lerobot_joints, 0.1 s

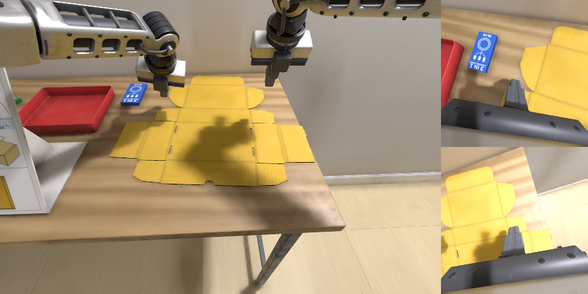R joints 110 28 -110 82 -89 71 -122, 581 -142 122, 36 -3 -93, -6 -100 1, 0. L joints 101 14 -117 63 -98 65 -127, 647 137 55, 45 19 -88, 3 -98 -20, 0. Torso joints 312. Base. Head -2 47. Camera 120 -3 385, 68 -3 -73, -4 -100 0
{"right_j1.pos": 109.8, "right_j2.pos": 27.6, "right_j3.pos": -110.4, "right_j4.pos": 82.3, "right_j5.pos": -89.2, "right_j6.pos": 70.5, "right_j7.pos": -121.8, "right_grip.pos": 0, "left_j1.pos": 100.8, "left_j2.pos": 13.8, "left_j3.pos": -117.1, "left_j4.pos": 63.0, "left_j5.pos": -98.3, "left_j6.pos": 64.6, "left_j7.pos": -126.7, "left_grip.pos": 0, "t1.pos": 311.8, "forward.pos": 0.0, "left.pos": 0.0, "turn_left.pos": 0.0, "pan.pos": -2.3, "tilt.pos": 47.0}

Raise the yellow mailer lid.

{"right_j1.pos": 104.0, "right_j2.pos": 25.6, "right_j3.pos": -112.5, "right_j4.pos": 77.8, "right_j5.pos": -96.1, "right_j6.pos": 62.5, "right_j7.pos": -120.1, "right_grip.pos": 0, "left_j1.pos": 99.3, "left_j2.pos": 13.0, "left_j3.pos": -117.3, "left_j4.pos": 61.0, "left_j5.pos": -98.6, "left_j6.pos": 63.6, "left_j7.pos": -127.2, "left_grip.pos": 0, "t1.pos": 311.8, "forward.pos": 0.0, "left.pos": 0.0, "turn_left.pos": 0.0, "pan.pos": -2.3, "tilt.pos": 47.0}
